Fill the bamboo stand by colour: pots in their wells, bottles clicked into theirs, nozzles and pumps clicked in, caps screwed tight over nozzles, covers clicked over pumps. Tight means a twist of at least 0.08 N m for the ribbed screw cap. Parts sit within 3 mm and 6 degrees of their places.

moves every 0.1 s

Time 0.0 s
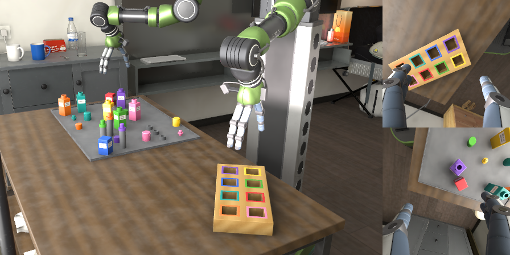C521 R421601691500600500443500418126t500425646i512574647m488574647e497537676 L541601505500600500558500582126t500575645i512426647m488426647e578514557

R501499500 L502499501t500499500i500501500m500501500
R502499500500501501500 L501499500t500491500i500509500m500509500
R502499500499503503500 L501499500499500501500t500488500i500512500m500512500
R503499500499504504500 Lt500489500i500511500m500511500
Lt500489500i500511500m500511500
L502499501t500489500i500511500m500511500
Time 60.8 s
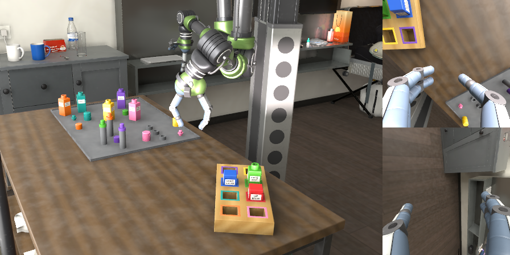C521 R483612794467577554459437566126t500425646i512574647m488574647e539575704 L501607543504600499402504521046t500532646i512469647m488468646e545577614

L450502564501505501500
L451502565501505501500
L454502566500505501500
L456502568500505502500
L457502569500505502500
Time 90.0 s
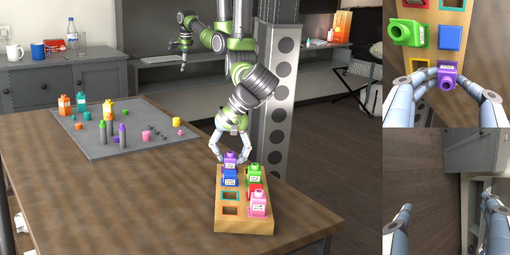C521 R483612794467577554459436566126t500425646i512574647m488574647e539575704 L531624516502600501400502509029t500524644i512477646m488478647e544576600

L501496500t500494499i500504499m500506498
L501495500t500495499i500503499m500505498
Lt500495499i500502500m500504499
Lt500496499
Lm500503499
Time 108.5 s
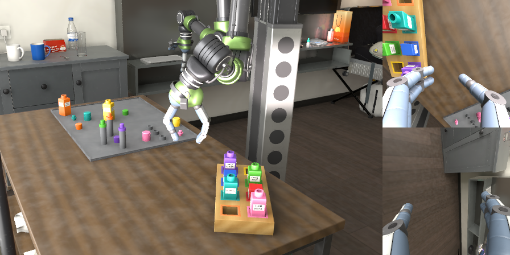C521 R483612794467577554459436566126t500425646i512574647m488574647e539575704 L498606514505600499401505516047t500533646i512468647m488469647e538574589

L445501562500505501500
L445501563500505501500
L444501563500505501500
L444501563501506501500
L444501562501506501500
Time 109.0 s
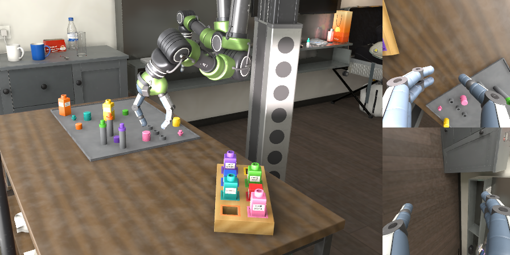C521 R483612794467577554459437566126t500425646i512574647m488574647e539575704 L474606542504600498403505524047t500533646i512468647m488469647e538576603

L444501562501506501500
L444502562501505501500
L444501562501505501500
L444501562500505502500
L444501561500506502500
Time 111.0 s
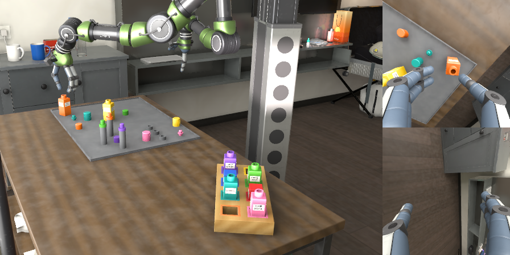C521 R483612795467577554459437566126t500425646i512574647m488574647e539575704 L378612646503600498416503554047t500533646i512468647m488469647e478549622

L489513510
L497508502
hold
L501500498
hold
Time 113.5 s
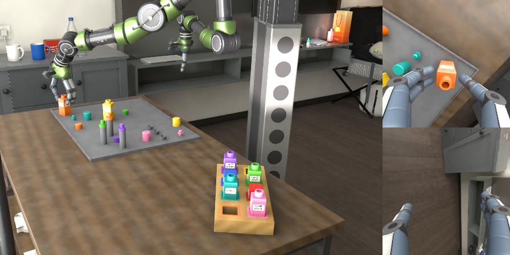C521 R483612794467577554459437566126t500425646i512574647m488574647e539575704 L376624647502600499416502554047t500533646i512468647m488469647e470540624

hold
hold
Lt500494500i500505500m500506500
hold
Lt500494500i500505500m500506500
Lt500494500i500505500m500506500
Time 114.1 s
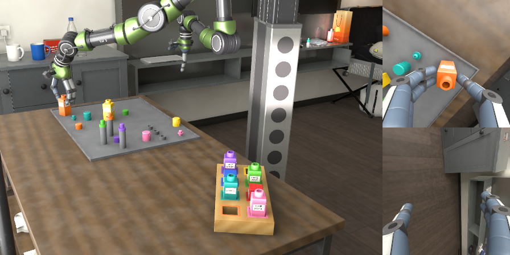C521 R483612794467577554459437566126t500425646i512574647m488574647e539575704 L376624647502600499416502554035t500526646i512473647m488475647e470540624

Lt500494500i500505500m500506500
Lt500497500i500505500m500506500
Lt500498499i500501500m500503499
Lt500493498i500503499m500505498
Lt500489496i500506498m500508497
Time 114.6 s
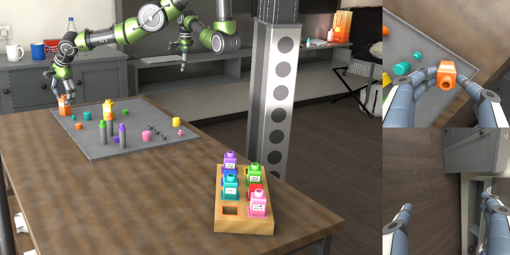C521 R483612794467577554459437566126t500425646i512574647m488574647e539575704 L376624647502600499416502554030t500524646i512476647m488477647e470540624

Lt500487496i500508498m500510497
L501492499
L501479499i500508498
L502460499500499500500
L503441498500498500500
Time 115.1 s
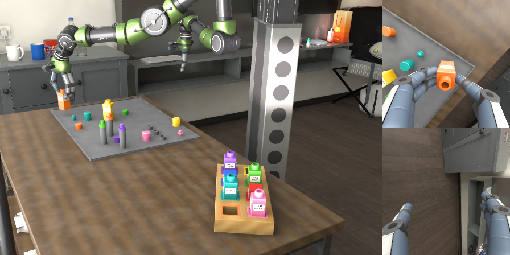C521 R483612794467577554459437566126t500425646i512574647m488574647e539575704 L376616647502600499416502554028t500522645i512476647m488477647e473543623

L511436489500497500500
L523442473500497500500
L537461456500496500500
L546479444500496500500
L551493438500495499500
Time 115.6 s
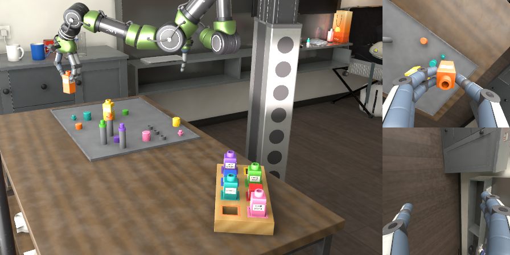C521 R483612795467577554459437566126t500425646i512574647m488574647e539575704 L388597632501600499413501549028t500522645i512476647m488477647e486556617

L553499436500495499500
L553501436500495499500
L552502437500496499500
L552501437500496499500
L552501437499496499500
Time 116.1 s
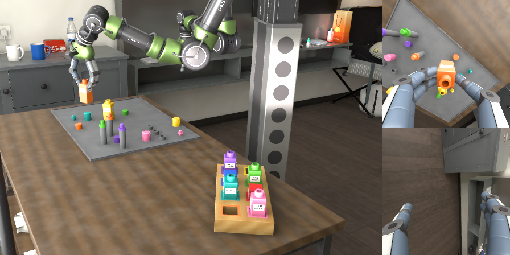C521 R483612794467577554459437566126t500425646i512574647m488574647e539575704 L411597605501600499410501543028t500522645i512476647m488477647e505568607

L552501437499495499500
L552502438500495499500
L552502437500496499500
L552501438500496499500
L551501438499496499500
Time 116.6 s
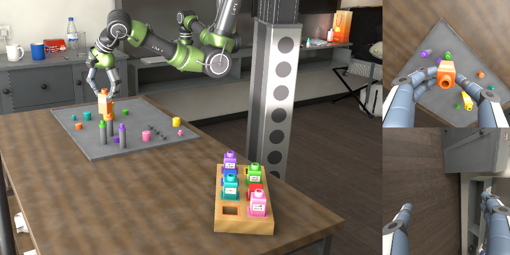C521 R483612794467577554459437566126t500425646i512574647m488574647e539575704 L434597577502600500407502536028t500522645i512476647m488477647e522574602

L551501438499495499500
L551501438499495500500
L552500438500495500500
L552500439500496500500
L552500439500496499500
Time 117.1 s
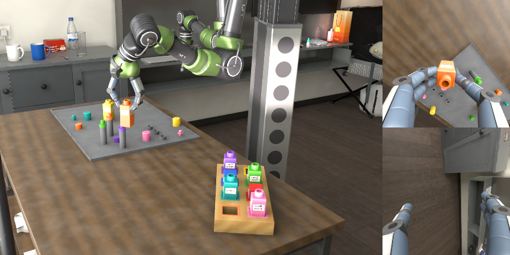C521 R483612794467577554459437566126t500425646i512574647m488574647e539575704 L456598550501600500405501530028t500522645i512476647m488477647e530575599

L551500438499496499500
L551500438499495499500
L551500438499495499500
L551500439500496500500
L551500438500496500500
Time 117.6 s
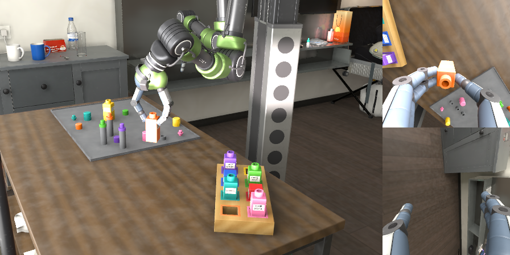C521 R483612794467577554459437566126t500425646i512574647m488574647e539575704 L478598523502600500403502523028t500522645i512476647m488477647e532574591

L552500439500496500500
L552500439499495499500
L552500439499495499500
L551500439499495499500
L551500439499496500500
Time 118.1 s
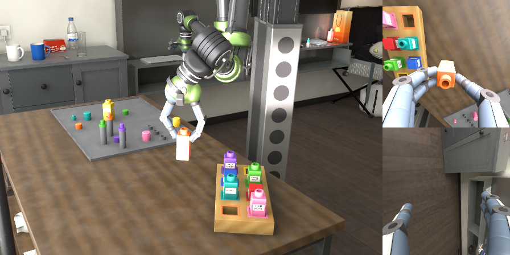C521 R483612794467577554459437566126t500425646i512574647m488574647e539575704 L501599495502600500401502516028t500522645i512476647m488477647e535569575

L551499439499496500500
L552499439499496500500
L551504441499495499500
L548514444499495499500t500490497i500509497m500511497
L539525455499496499500
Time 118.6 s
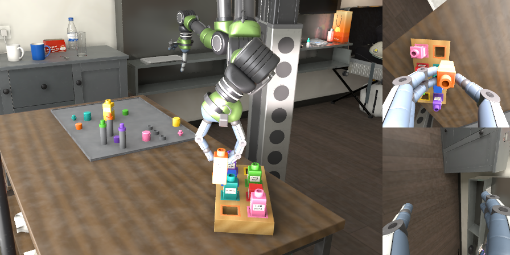C521 R483612794466577554459436566126t500425646i512574647m488574647e539575704 L523602469502600500400502509028t500523645i512477646m488477647e541558555

L525534471499497500500
L512534487499498500500
L504527497
L501515500
hold
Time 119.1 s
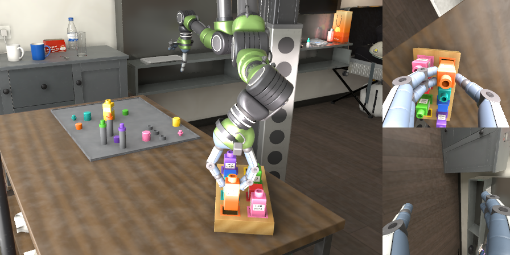C521 R483612794467577554459436566126t500425646i512574647m488574647e539575705 L527614463502600500400502507029t500523645i512477646m488477647e544553548

hold
hold
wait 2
L500499502
L500498503
hold
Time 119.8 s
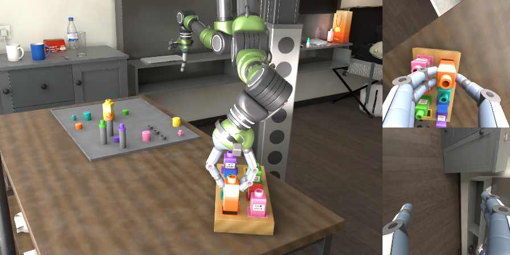C521 R483612794467577554459436566126t500425646i512574647m488574647e539575704 L527614464502600499400502507029t500523645i512477646m488477647e544553549

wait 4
L500499501
hold
hold
L501501501501501500500
L501503501501502499500
L501504501501502499500
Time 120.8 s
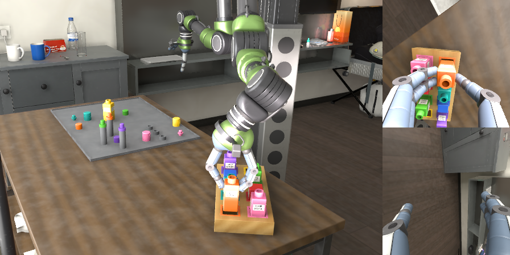C521 R483612794467577554459436566126t500425646i512574647m488574647e539575704 L527615464503600500400503509029t500523645i512477646m488477647e544553548

L500504501
L500505501
L500507501
L501510501
L501513501
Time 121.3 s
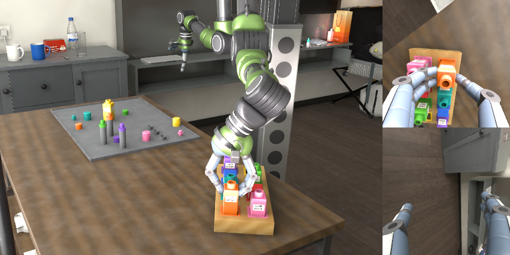C521 R483612794467577554459436566126t500425646i512574647m488574647e539575704 L527618464503600501400503509029t500523645i512477646m488477647e543552548

L501513501
L500512501
L500507501
hold
hold
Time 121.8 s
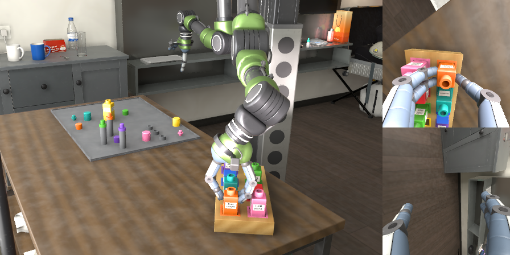C521 R483612794467577554459436566126t500425646i512574647m488574647e539575704 L527622464503600501400503509029t500523645i512477646m488477647e544552547

L501503502t500487496i500511497m500513496
L501505502t500478492i500517494m500519493
L501509503t500474489i500521492m500523491
L501513504t500474488i500521492
L501517505t500474489
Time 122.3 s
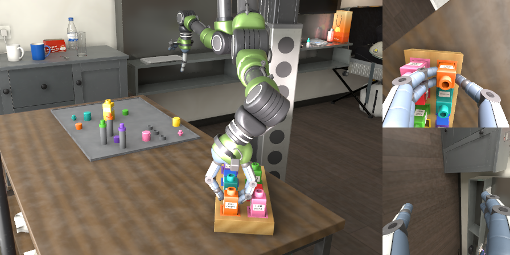C521 R483612795467577554459437566126t500425646i512574647m488574647e539575704 L527623464503600500400503509027t500522644i512477645m488478646e544551547

L501520506t500473488i500520493
L501521506
hold
L501515505
L501510504
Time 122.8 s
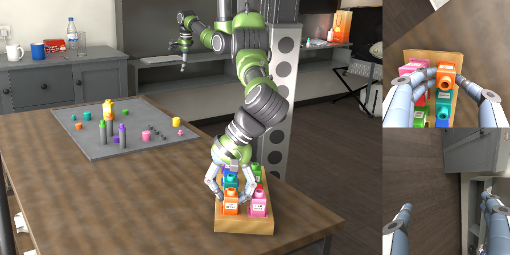C521 R483613795467577554459437566126t500425646i512574647m488574647e539575704 L527623464503600499400503509027t500521644i512476645m488477646e543552547

L501506502
L501503502
L501503502
L501503502
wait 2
L501501501t500479492i500517496m500519494
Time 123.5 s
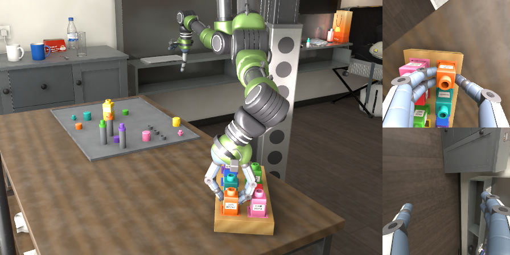C521 R483612794467577554459436566126t500425646i512574647m488574647e539575704 L527623464503600500400503509027t500521644i512476645m488477646e543552547

L501499501t500485496i500512498m500514497
L501497501t500489498i500509499m500511498
L501496501t500492498i500506499m500509498
L501496501t500493498i500505499m500507498
L501495501t500494498i500504499m500506498
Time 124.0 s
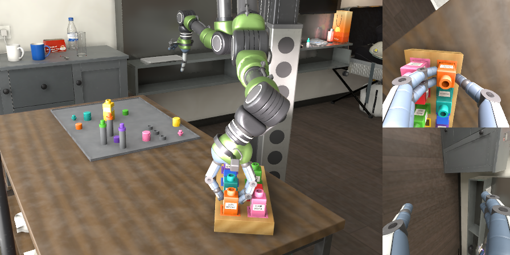C521 R483612794467577554459436566126t500425646i512574647m488574647e539575704 L527623464503600501400503509029t500523645i512476646m488477647e544552547

Lt500495499i500503500m500505499
Lt500496499i500502500m500504499
hold
Lt500496499i500502499m500504499
Lt500497499m500503499
Li500501499
L500497501t500499500i500501500m500501500
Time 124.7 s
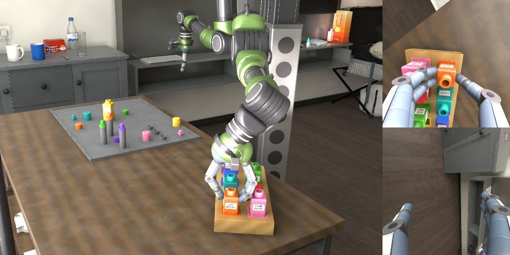C521 R483612794467577554459436566126t500425646i512574647m488574647e539575705 L527622464503600501400503509031t500524645i512475647m488476647e544552547

Lt500501500i500499500m500499500
L500496501t500502500i500498500m500498500
L500494502t500503500i500496500m500497500
L499484504500501500500t500504500i500495500m500496500
L496473510500502500500t500506500i500495500m500494500
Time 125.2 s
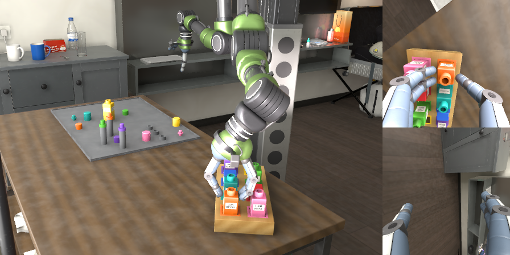C521 R483612794467577554459436566126t500425646i512574647m488574647e539575704 L527620464503600501400503509038t500527646i512471647m488473647e543552548

L485468527500508500500i500497500m500496499
L473471547500514500500
L463481563500518500500
L459491571500520500500
L457498574497521501500
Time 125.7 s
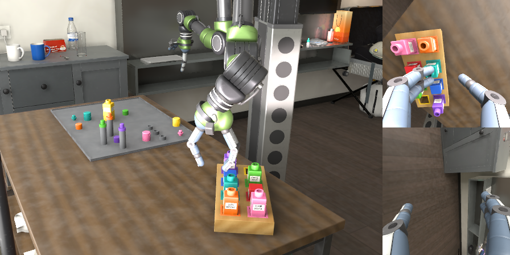C521 R483612794467577554459436566126t500425646i512574647m488574647e539575704 L515609483503600499404503528046t500532646i512469647m488469646e539564564

L457500574495521502500
L457500575493521503500
L458500575492521504500
L458500575492521504500
L458500574494521504500
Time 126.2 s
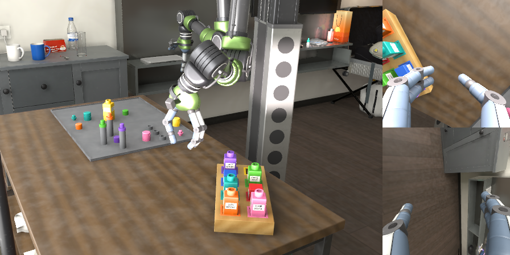C521 R483612794467577554459436566126t500425646i512574647m488574647e539575704 L496609515498599487418505557046t500532646i512469647m488469646e538574591

L457500573497521503500
L457500572499521502500
L458500572501521500500
L458500572503521499500
L457500572504521499500
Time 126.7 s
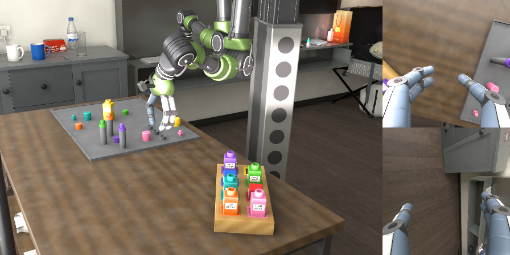C521 R483612794467577554459437566126t500425646i512574647m488574647e539575704 L477609546492599487440506579046t500532646i512469647m488469646e541577607

L457500571504521499500
L457500571504520497500
L457500572504520496500
L456500572504521495500
L455500572504521495500
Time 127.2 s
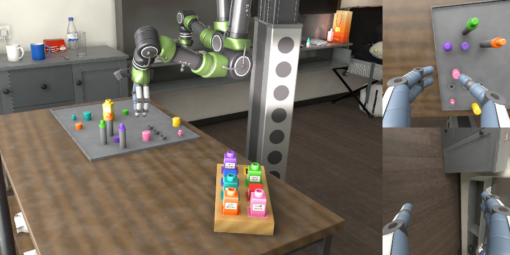C521 R483612794467577554459437566126t500425646i512574647m488574647e539575704 L458609578494600494467504594046t500532646i512469647m488469646e538576607

L455500572503521495500
L456500572502521496500
L456500572501521497500
L456500572501521498500
L456500572501520499500
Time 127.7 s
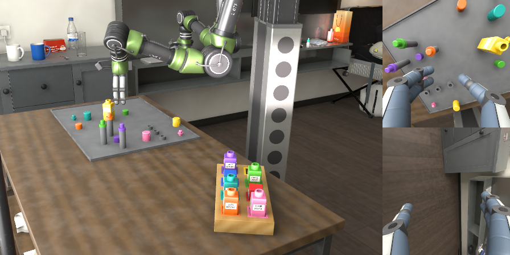C521 R483612794467577554459437566126t500425646i512574647m488574647e539575704 L438609609500600496499504600046t500532646i512469647m488469646e521574607

L458502570501520499500
L464507560501517500500
L472513547501514500500
L483515529501509501500
L492514515
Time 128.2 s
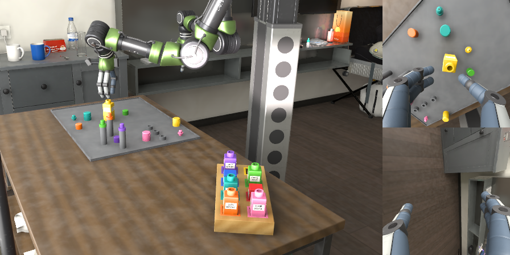C521 R483612795467577554459437566126t500425646i512574647m488574647e539575704 L424613633500600497523503597046t500532646i512469647m488469646e505568613

L498509505
hold
hold
hold
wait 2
L501499499
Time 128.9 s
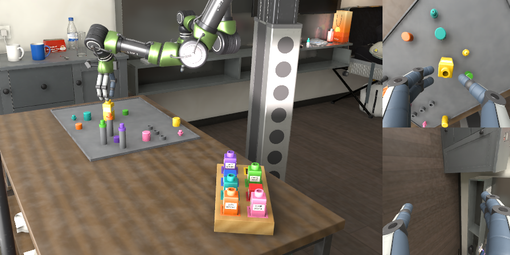C521 R483612794467577554459437566126t500425646i512574647m488574647e539575704 L423615635499600497524503597046t500532646i512469647m488469646e505568613

L501500498
hold
hold
hold
L501505499
L501511498
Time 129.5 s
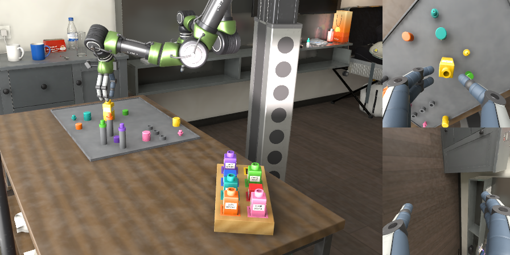C521 R483612794467577554459437566126t500425646i512574647m488574647e539575704 L423616634499600497524503597046t500532646i512469647m488469646e505568613

L501518498
L501520499
L501518499
L501514499
hold
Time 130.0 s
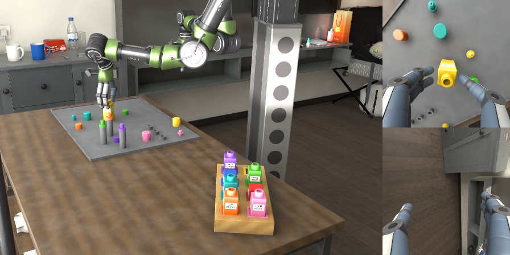C521 R483612794467577554459437566126t500425646i512574647m488574647e539575704 L423624634499600497524503597046t500532646i512469647m488469646e505568613

L501503500
hold
hold
Lt500495500i500505500m500505500
hold
Lt500495500i500505500m500505500
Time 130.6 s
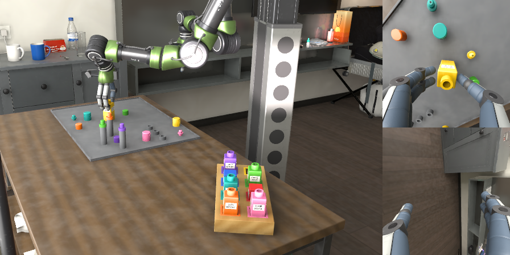C521 R483612794467577554459437566126t500425646i512574647m488574647e539575704 L423625634499600497524503597038t500528646i512473647m488473646e505568613

Lt500494500i500505500m500505500
Lt500495500i500505500m500505500
Lt500494500i500505500m500505500
Lt500498499i500501500m500501500
Lt500494498i500504499m500504499
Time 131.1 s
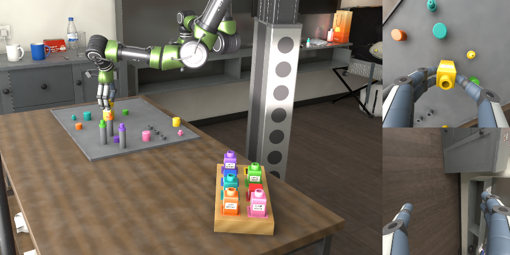C521 R483612794467577554459437566126t500425646i512574647m488574647e539575704 L423624634499600497524503597031t500524646i512476647m488476647e505568613

Lt500490496i500507497m500507497
Lt500489496i500509497m500508497
L503493498500501500500t500489497m500509498
L507482494500502500500i500509498
L519473483501505503500
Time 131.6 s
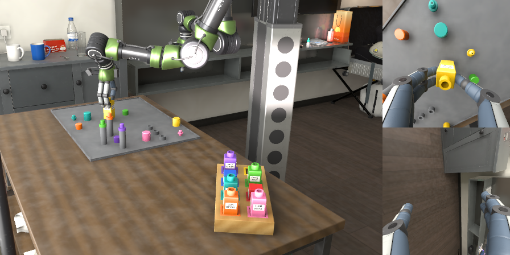C521 R483612794467577554459437566126t500425646i512574647m488574647e539575704 L424621633499600497526503597029t500522645i512477646m488477647e506569613

L536473467501510510500
L551478453500515519500
L561484445497517527500
L564487443493517530500
L564489444489517528500
